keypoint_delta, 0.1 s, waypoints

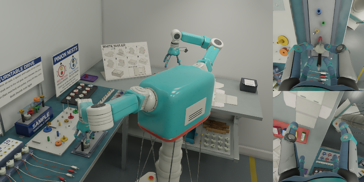R 292 681 1756, -2 100 0, -71 -1 -70, 126, tips 0 -73 123, 72 0 123, 0 72 123, -72 0 123. L -235 865 1091, -6 99 9, 89 1 46, 43, tips 0 29 123, 28 0 123, 0 -28 123, -29 0 123. Base. Camera 925, 2 46 89, 100 -5 0

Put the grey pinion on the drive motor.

R498500499504498502504502502 L478459531495501498503501503i500500500m500500500r500500500 B500500499
